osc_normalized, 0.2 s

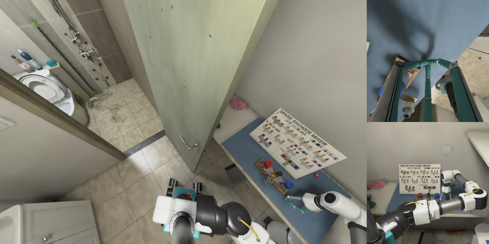R 158 -670 897, 0 0 -100, -71 71 0, 0, tips 0 -3 199, 3 3 200, -5 3 199. Base. Camera 92 -2 1827, 50 8 -86, 15 -99 -1

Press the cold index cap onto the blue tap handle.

[-0.003, -0.001, 0.061, 0.000, 0.000, 0.000, 1.00, 0.000, -0.102, 0.028, 0.110, 0.064, 0.039, -0.104, 0.061, 0.037, 0.000, 0.000, 0.000]
